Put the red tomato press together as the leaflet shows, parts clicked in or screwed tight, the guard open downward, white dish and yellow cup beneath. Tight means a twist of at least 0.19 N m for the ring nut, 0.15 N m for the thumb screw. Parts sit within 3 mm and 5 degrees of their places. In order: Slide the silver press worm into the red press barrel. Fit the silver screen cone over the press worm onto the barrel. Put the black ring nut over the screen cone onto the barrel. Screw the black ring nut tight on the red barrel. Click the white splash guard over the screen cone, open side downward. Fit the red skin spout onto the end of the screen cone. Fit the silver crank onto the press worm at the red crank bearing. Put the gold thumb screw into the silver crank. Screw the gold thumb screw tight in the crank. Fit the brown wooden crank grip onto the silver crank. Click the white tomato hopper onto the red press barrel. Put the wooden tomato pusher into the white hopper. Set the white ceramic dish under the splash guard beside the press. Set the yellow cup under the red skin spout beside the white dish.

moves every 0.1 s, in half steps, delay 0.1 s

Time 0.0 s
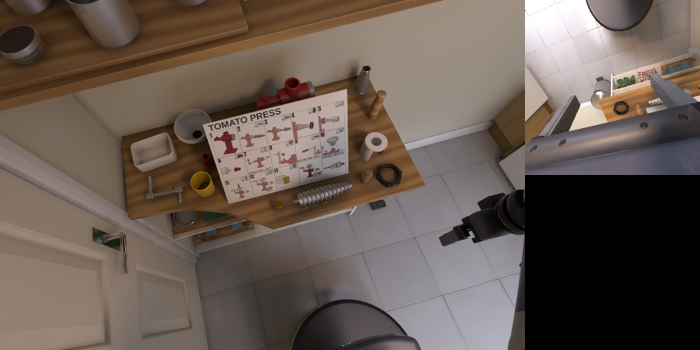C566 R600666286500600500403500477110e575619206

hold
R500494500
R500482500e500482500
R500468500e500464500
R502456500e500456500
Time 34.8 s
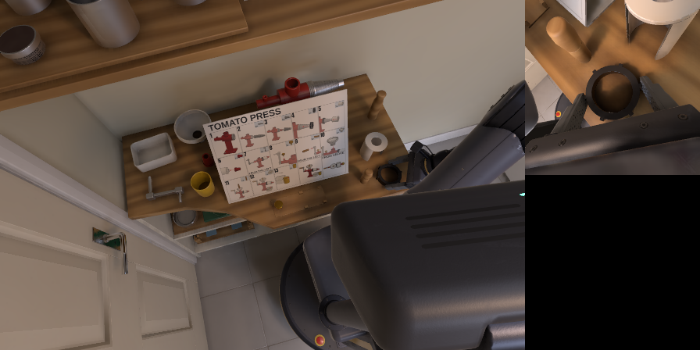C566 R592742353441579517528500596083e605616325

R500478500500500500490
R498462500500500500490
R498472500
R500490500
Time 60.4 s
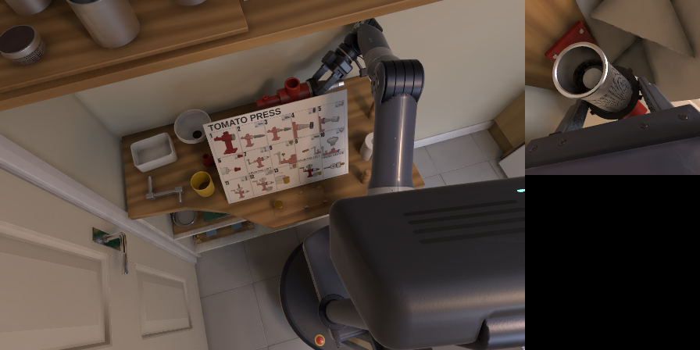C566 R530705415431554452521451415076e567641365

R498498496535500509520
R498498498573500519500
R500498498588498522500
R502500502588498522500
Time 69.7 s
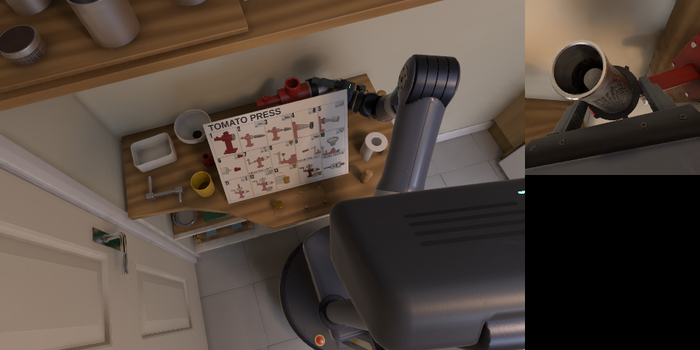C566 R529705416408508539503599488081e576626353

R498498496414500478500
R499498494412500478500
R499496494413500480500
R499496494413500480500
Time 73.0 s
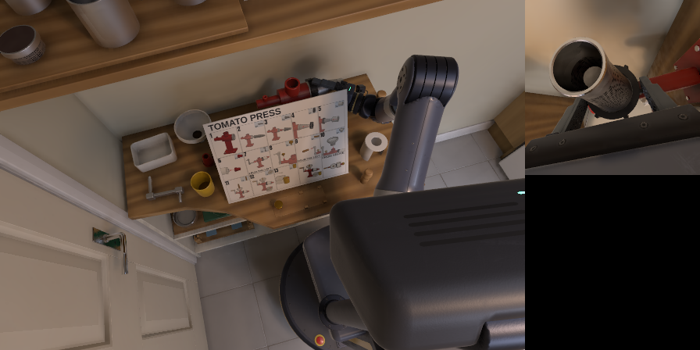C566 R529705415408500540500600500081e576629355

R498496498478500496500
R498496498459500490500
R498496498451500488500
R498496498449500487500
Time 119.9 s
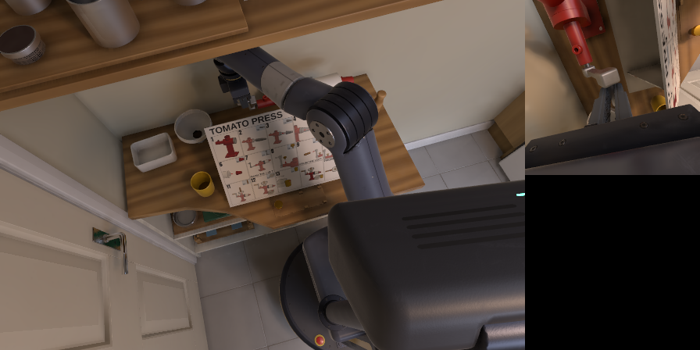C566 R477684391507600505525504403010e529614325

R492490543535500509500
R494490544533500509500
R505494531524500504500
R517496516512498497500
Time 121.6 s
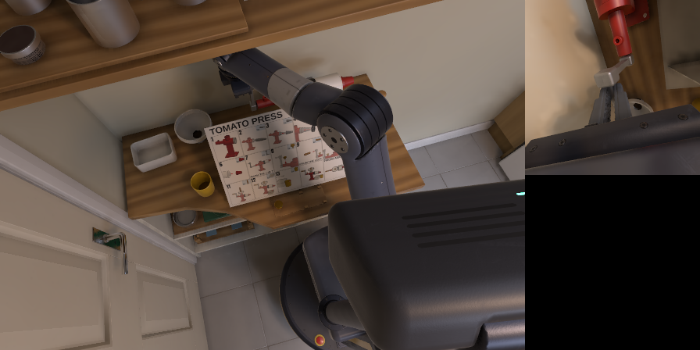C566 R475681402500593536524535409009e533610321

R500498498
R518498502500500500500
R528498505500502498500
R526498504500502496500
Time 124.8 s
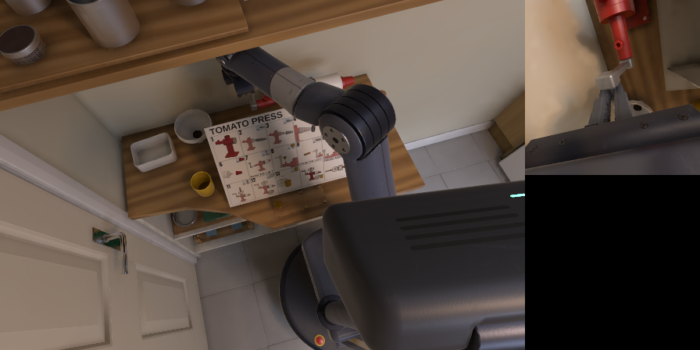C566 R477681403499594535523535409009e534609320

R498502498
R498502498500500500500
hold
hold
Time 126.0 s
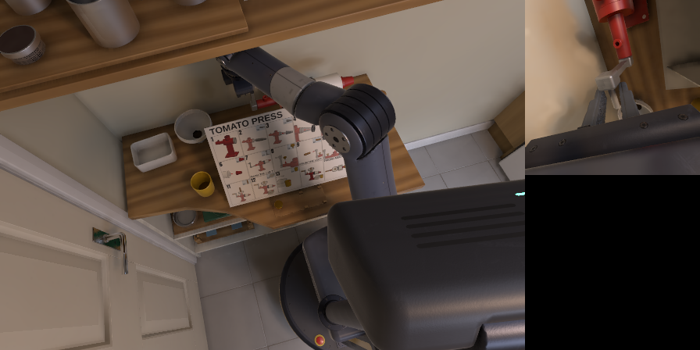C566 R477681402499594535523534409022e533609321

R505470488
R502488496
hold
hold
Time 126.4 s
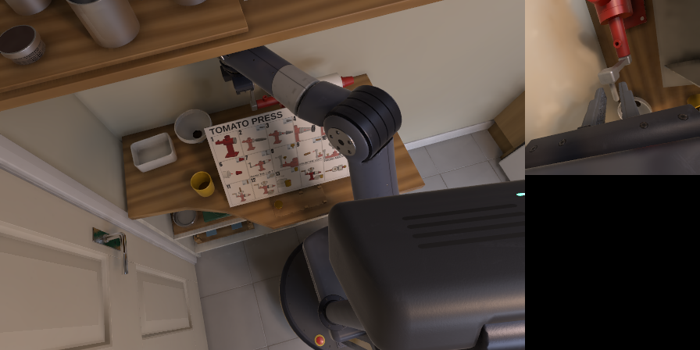C566 R477676401499594535523534409022e535608319

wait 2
R500510502
R498520504
R497524506
R497520506
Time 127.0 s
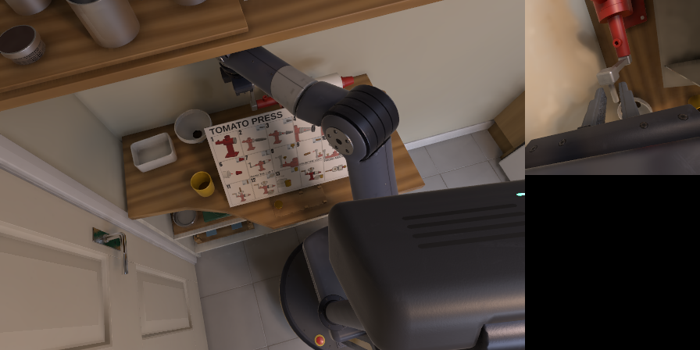C566 R477679401499594535523534409022e534609320

R500512504
hold
hold
R502498498500500500478
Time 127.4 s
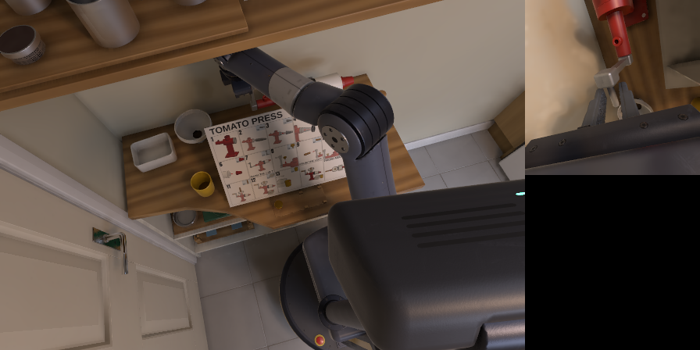C566 R476682402499594535523534409022e533610321

hold
hold
hold
hold
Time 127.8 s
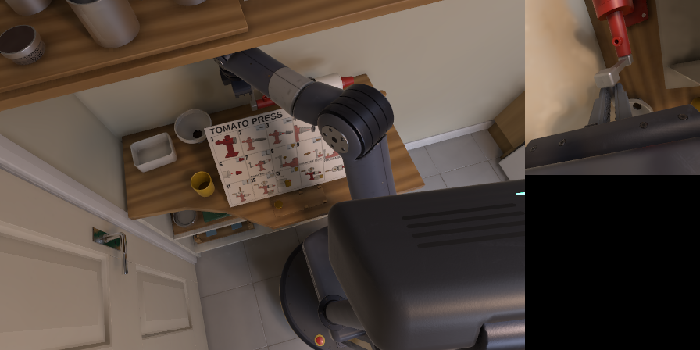C566 R476682402499594535523534409010e533610321

R498498498
R494498497
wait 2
R500498498
R502498498500500500513
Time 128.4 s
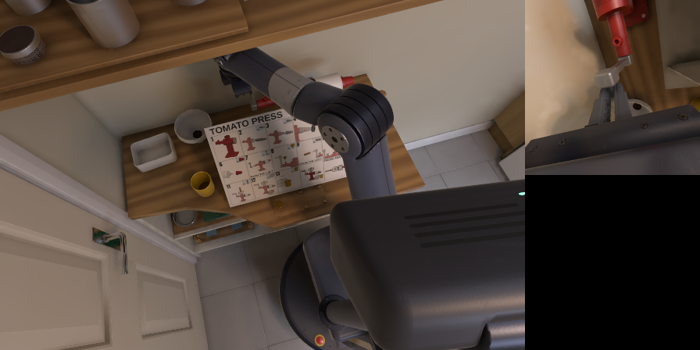C566 R476682402499594535523534409009e533610321

R504498498
hold
hold
R502494498
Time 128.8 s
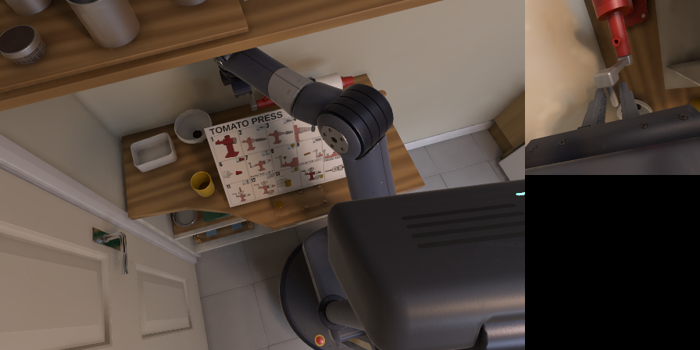C566 R476682402499594535523534409022e533610321

R503476490
R503458484
R503468486
R503488494
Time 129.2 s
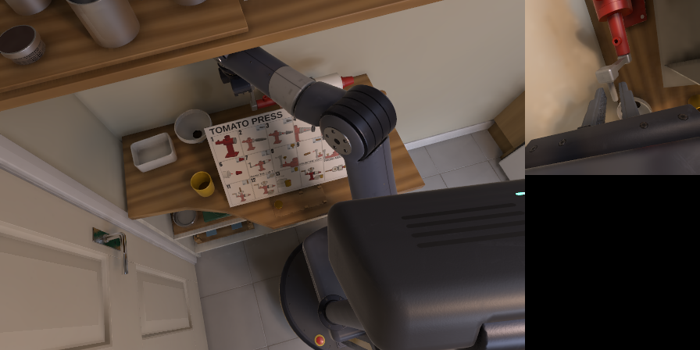C566 R476678401499594535523534409022e534609319

hold
hold
hold
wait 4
R505494484517490487526
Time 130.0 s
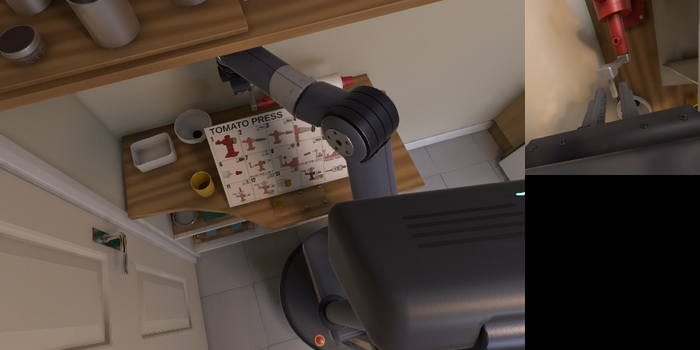C566 R476676400500594535523534409022e534608319

R507486468534482475500
R507476448539476469500
R510470437533474473500
R516472417518474482500
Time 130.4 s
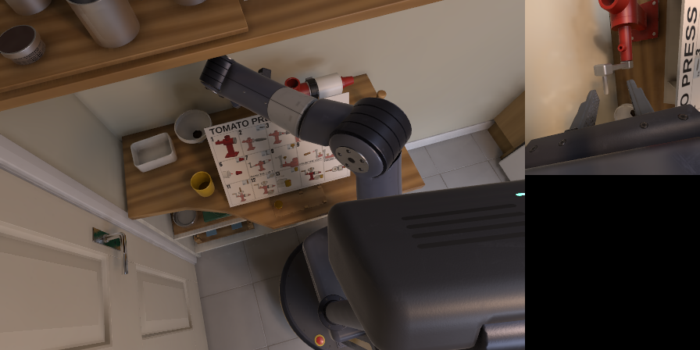C566 R477672392509583556543547423048e536605310

R521480401503476492500
R527508396486480499500
R529540396472486501500
R531566404464488503500
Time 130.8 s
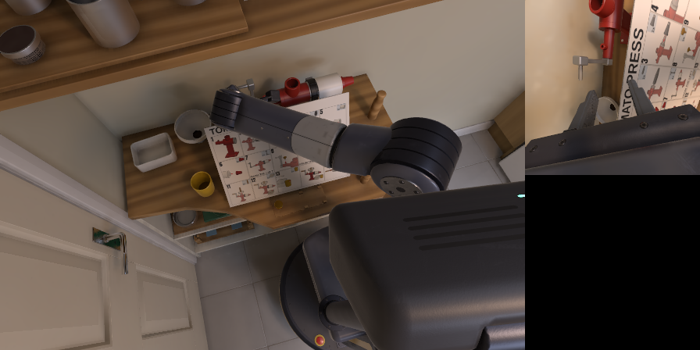C566 R481670374504581558557546432048e548599297

R532582415464490503500
R533590423466492501500
R531592428468492499500
R530592432470492499500
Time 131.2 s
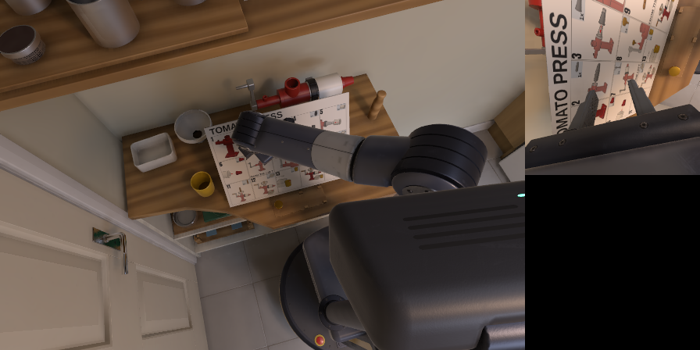C566 R488690352499594533563526427048e554598293

R532594435472492499500
R534594437472492497500
R534594437474492498500
R534594437476494500500
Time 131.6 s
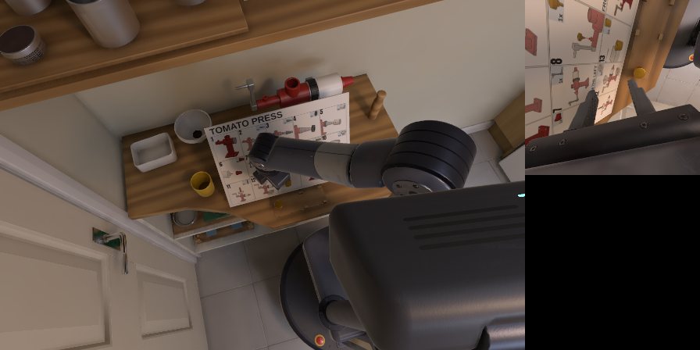C566 R494708340499599516567512427048e551598295

R531586441478496500500
R521552464486496501500
R507514489
hold
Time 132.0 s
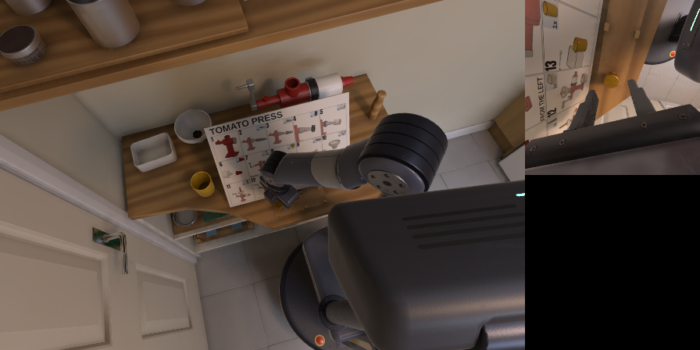C566 R500726328499600501570501429048e545600300

R502498500
hold
hold
R500500500
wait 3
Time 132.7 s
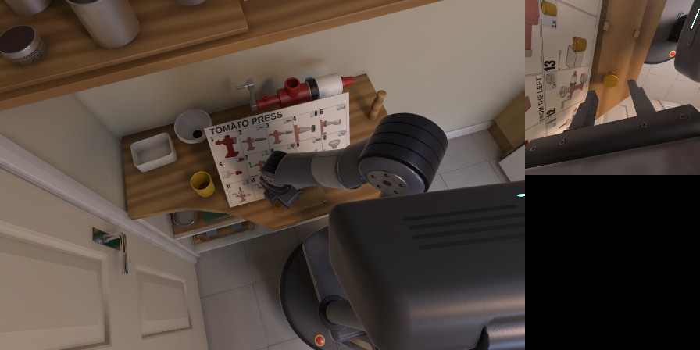C566 R500726328499600500570501429048e544600300

R500528504500502498500
R495556506
R496558504
R502542500
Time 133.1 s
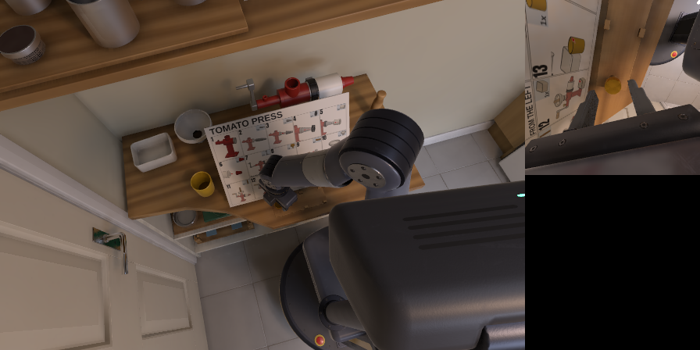C566 R499732329500600500570500428048e538603303

R504524498
hold
hold
R502498500500500500460
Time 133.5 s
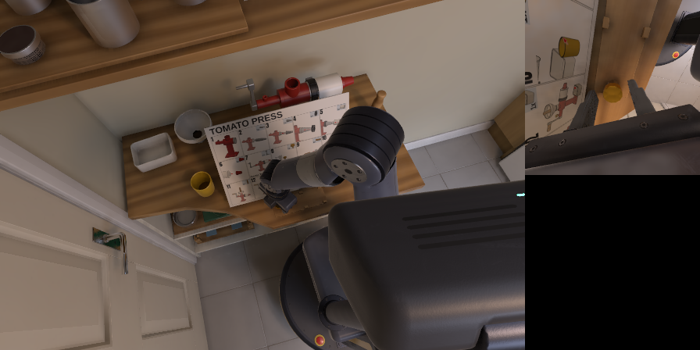C566 R499738329500600501570500428048e533605307

R502498500500500500460
R502498500500500500460
R502498500500500500466
hold
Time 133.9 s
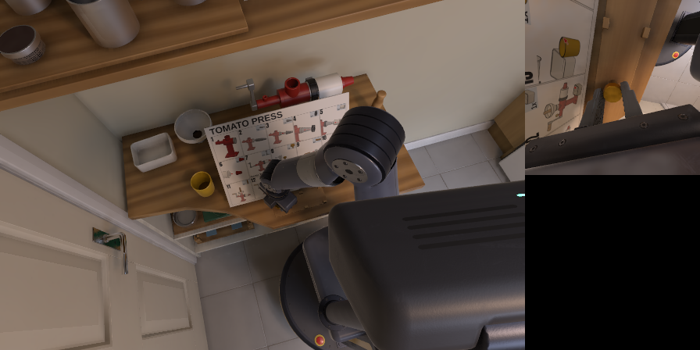C566 R499738329500600500570500428027e533605306

hold
R502496500
R502478500
R502462500
R502470500
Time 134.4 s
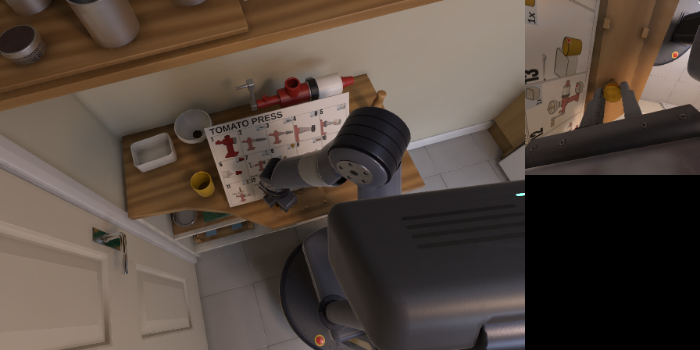C566 R499736329500600500570500428026e535604305

hold
hold
hold
R506456527505496490500
R511412555510492481500
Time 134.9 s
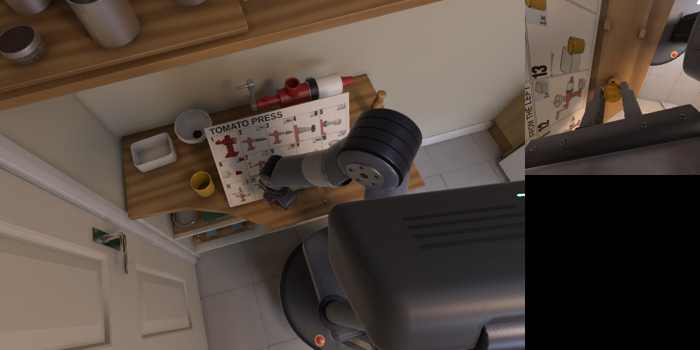C566 R499732329500600500570500428026e538603304

R514394566512492475500
R516394568514494473500
R516396568517496471500
R516394568519496472500
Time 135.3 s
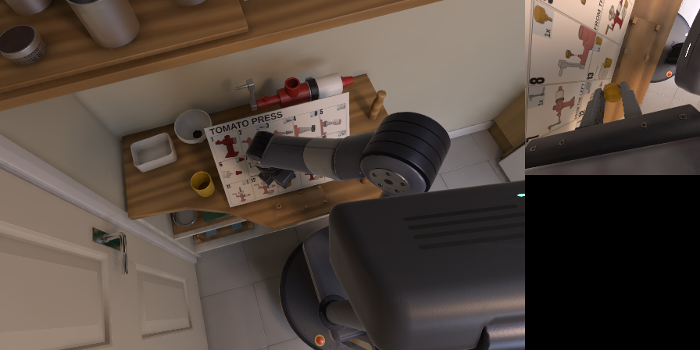C566 R502712342517598509573494432026e546600300

R516394570519496470500
R516394570521498470500
R513396574521498468500
R513402577519500468500
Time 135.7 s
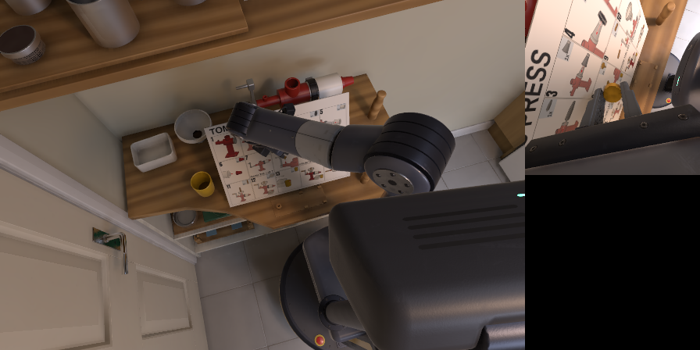C566 R504688357537590523572488432026e546600300

R508414589519502470500
R503434599514502475500
R493478604501504492500
R485522603487506509500
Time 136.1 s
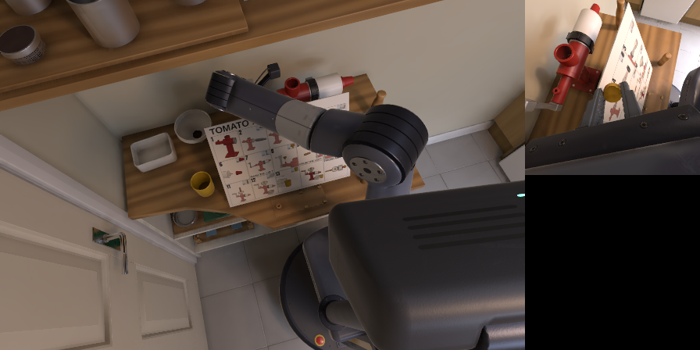C566 R506670376555577533569481430026e539603307

R478550588479504528500
R471562572474504542500
R469556555476504548500
R465550549475504552500
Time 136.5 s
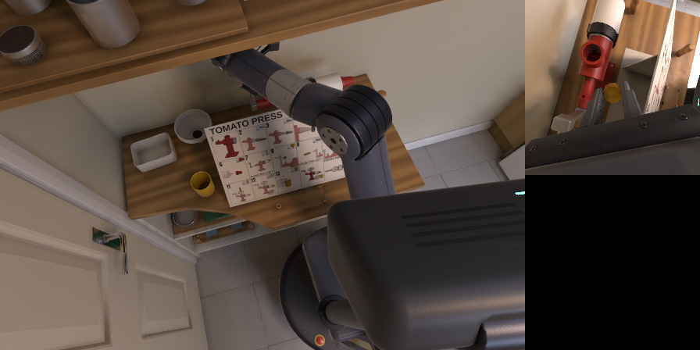C566 R500679395541589519569483430026e532611322

R462542541477502554500
R465534535481502551500
R478518522489502533500
hold
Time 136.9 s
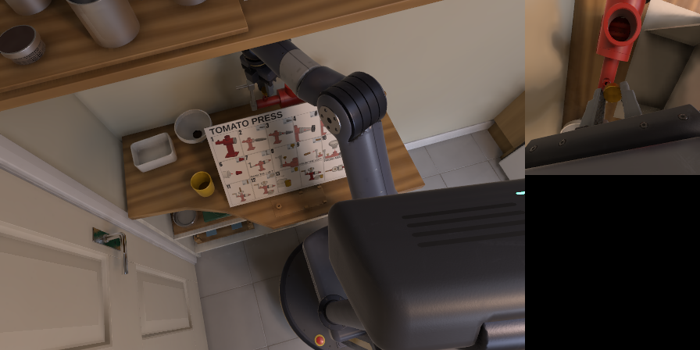C566 R492689404505600501571497430026e534616333

R500500498
hold
hold
R502504498502500500500
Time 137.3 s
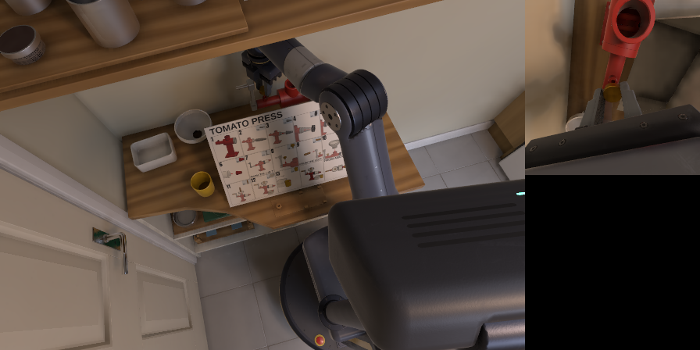C566 R491690405500600499571500430026e535616335

R502510496
R502512496
R502514496
R502516498
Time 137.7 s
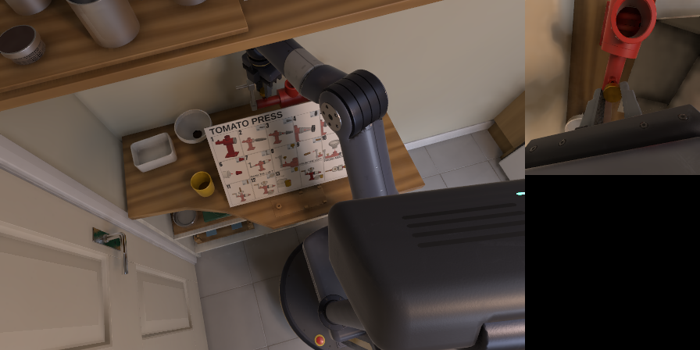C566 R491692405500600500571500430026e535616334

R502520498
hold
R502522498
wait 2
R502510498
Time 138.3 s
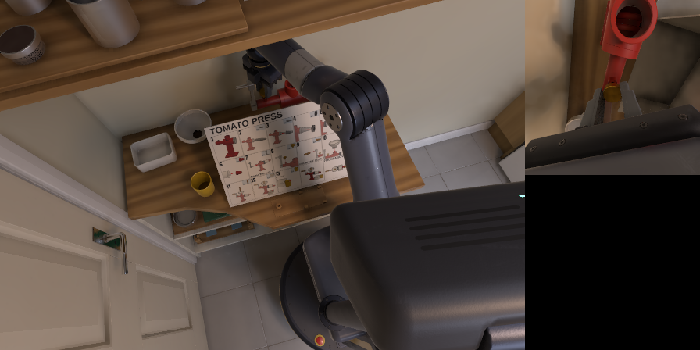C566 R491692405499600501571501430026e535616334

R502498498
R504496498
R506496501
R506502501
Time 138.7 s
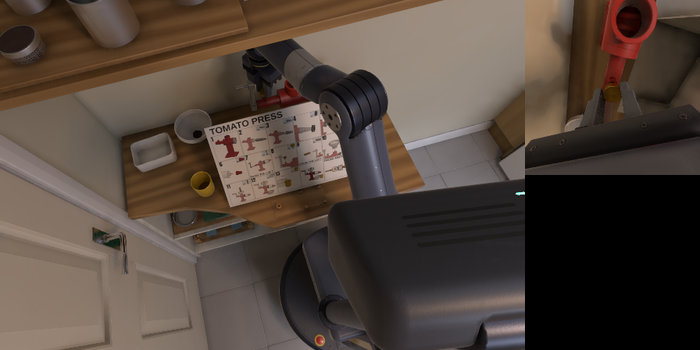C566 R491692405500600500571500430026e535616334

R504508498
R502512498
R502512498
R502508498
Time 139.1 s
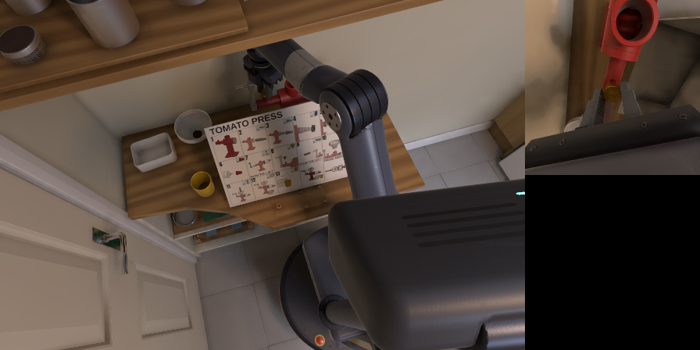C566 R492694406500600500571500430026e535616335

hold
hold
R502504496497548506500
R502502496495596512500
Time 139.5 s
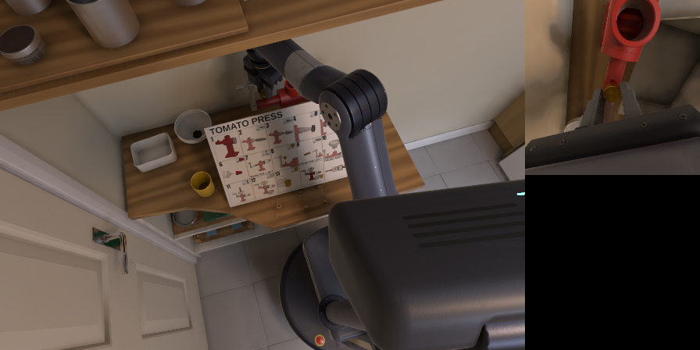C566 R492694406500600500568501427026e535617335

R502502496491612511500
R500502498489612511500
R500502498489612507500
R500500498488612503500
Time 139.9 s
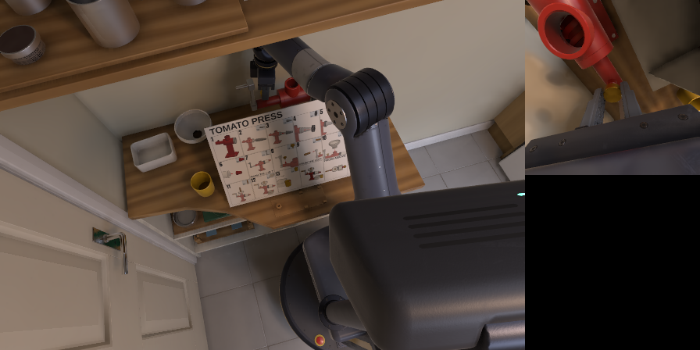C566 R492694405491600499501499400026e537615335

R500500498484614501500
R500502500484614501500
R502502500484614501500
R502502500486612501500
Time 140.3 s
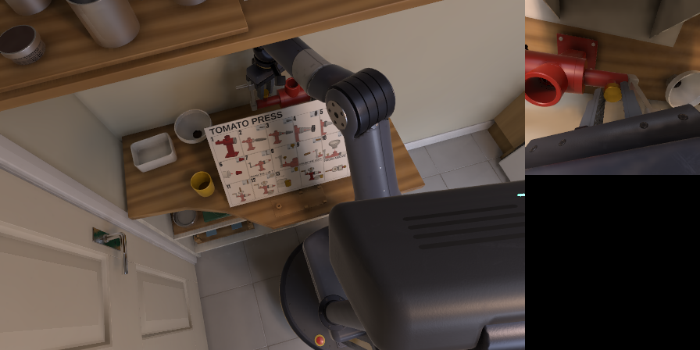C566 R492694405491600499419492442027e537615334

R502502500486614501500
R502502500488614501500
R502502500488616501500
R504502500488612501500
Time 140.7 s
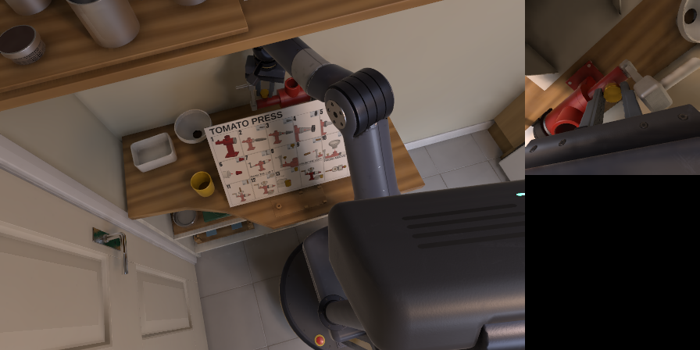C566 R491694405491600498401491515027e537615335

R504502500488614499500
R504502500488614497500
R504502500488612497500
R506502501488614497500
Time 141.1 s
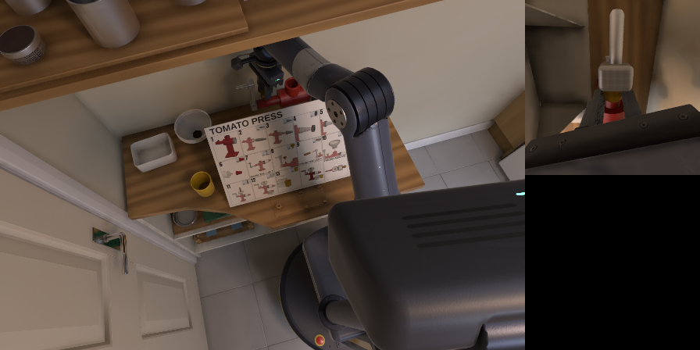C566 R491694405489599498456497590027e537615335

R506502499488612497500
R506500499486612497500
R504500498484612497500
R504502498486604499510
